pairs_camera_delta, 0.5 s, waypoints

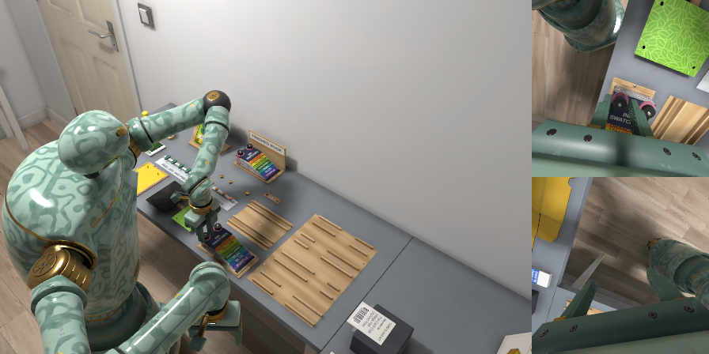R -112 368 992, 0 75 66, -100 -2 2, 88. L -187 178 1351, 1 74 67, 57 -55 61, 32. Base. Camera 1096, 0 -74 -67

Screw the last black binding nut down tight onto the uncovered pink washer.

R: position x=+0 y=+0 z=+0 | L: position x=-1 y=+0 z=-1 rotation rx=-0.1 ry=-7.7 rz=-6.7
